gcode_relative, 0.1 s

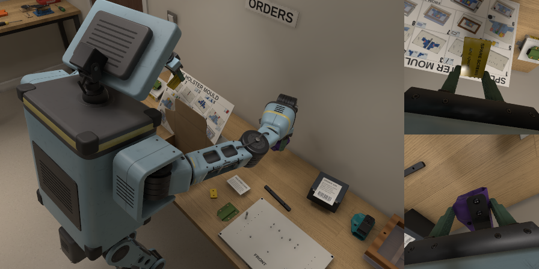R 640 -316 974, 1 -1 -100, 40 92 0, 73. L 533 169 1145, 46 -7 -88, 14 99 0, 44. Base. Camera -299 -674 1881, 56 47 -68, 66 -75 3

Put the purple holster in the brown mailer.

T1 G91 G1 X0.2 Y0.1 Z1.8 A0.0 B0.0 C0.0 S69.0
T2 G91 G1 X0.0 Y0.0 Z0.0 A0.0 B0.0 C0.0 S40.0
